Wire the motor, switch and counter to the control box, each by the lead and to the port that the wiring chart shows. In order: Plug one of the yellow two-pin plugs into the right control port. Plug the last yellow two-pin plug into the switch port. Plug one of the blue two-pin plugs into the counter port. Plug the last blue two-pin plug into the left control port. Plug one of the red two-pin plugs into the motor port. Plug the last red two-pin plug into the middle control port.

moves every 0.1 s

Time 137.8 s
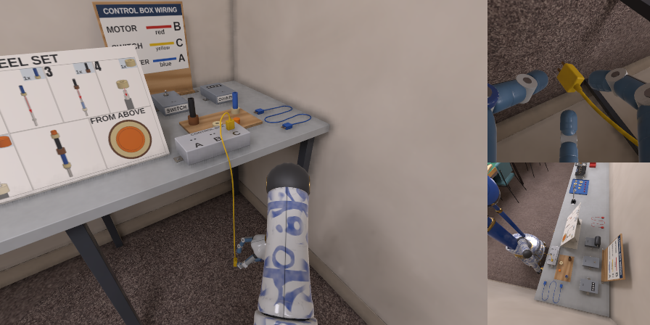C534 R500705382435576506424436492044t500470647i526515647m474515646e526584348 E467535

R494507501
R493509501
R492510501
R491509501
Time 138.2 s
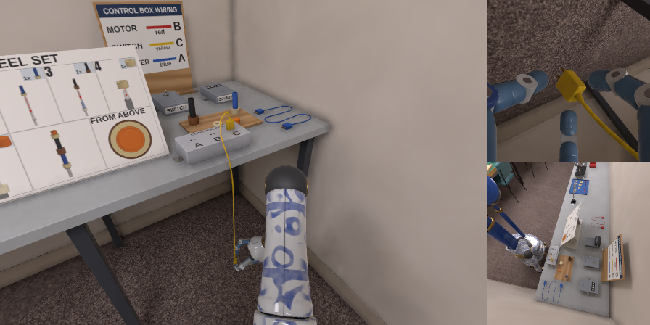C534 R497709383435576505424436492044t500470647i526515647m474515646e525586350 E467535

R493507501499500499500
R496505501
R498503500500500500500
R499501500
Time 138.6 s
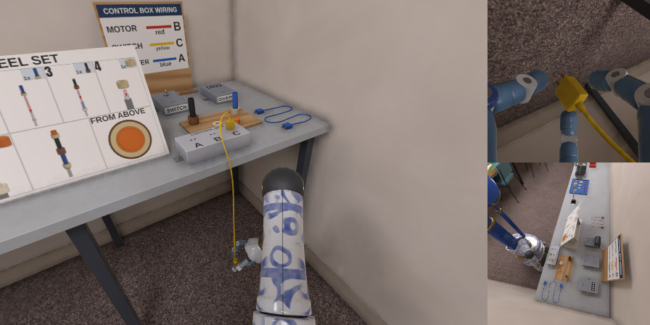C534 R495711383436576505423436493044t500470647i526515647m474515646e524588351 E467535

hold
hold
Rt500505500i496498500m504498500
hold
Rt500505500i496498500m504498500
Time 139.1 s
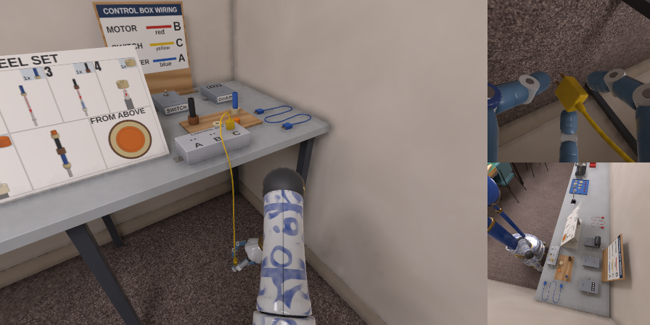C534 R495711383436576505424436493038t500473647i524514647m477514647e524588351 E467535

Rt500505500i496497500m504498500
Rt500505500i496497500m504498500
Rt500505500i496497500m504498500
Rt500505500i495498500m504497500
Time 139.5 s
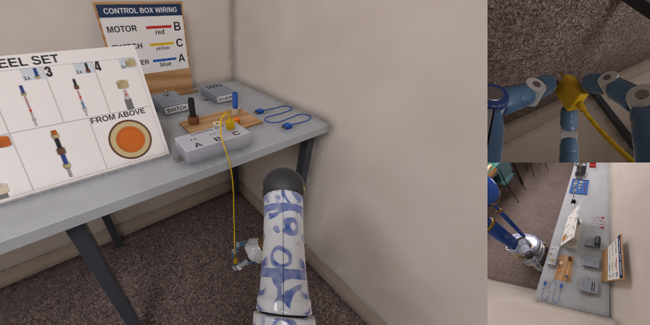C534 R495711383436576505424436493028t500479647i519511647m481511647e524588351 E467535

Rt500505500i495498500m504497500
Rt500505500i500501500m500500499
Rt500505500i500501499m500501499
Rt500505500
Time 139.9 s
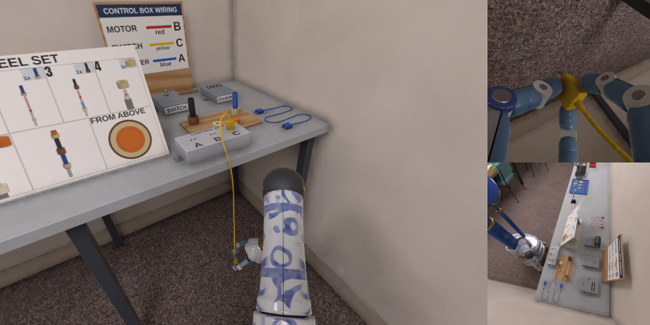C534 R495711383436576505424436493023t500485647i519510647m481510647e524588351 E467535

Rt500505500m500501500
Rt500505500
Rt500505500
Rt500505500
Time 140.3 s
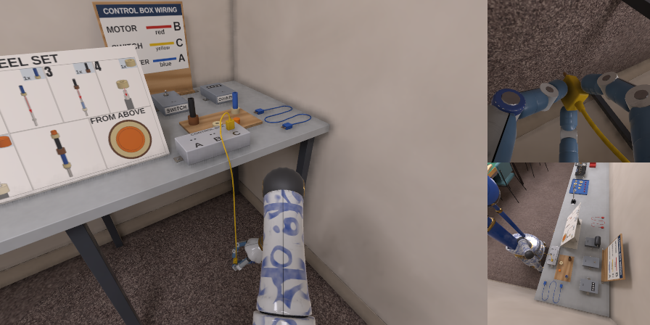C534 R495711383436576505424436493020t500490647i519511647m480511647e524588351 E467535

Rt500505500
Rt500502498i496498498m504498498
Rt500505496i491495496m509495496
Rt500508494i486492493m514492493
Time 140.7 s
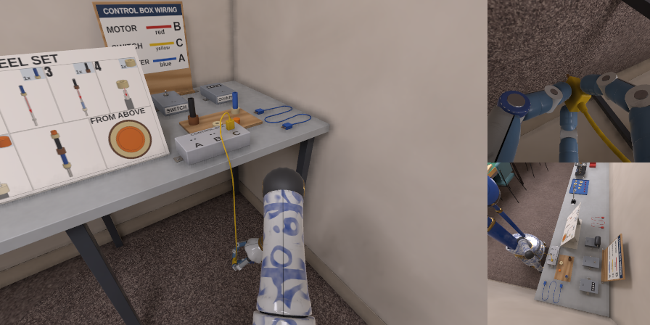C534 R495711383436576505424436493016t500494645i518510646m481510646e524588351 E467535

Ri487493494m513493494
hold
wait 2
Rt500506497
hold
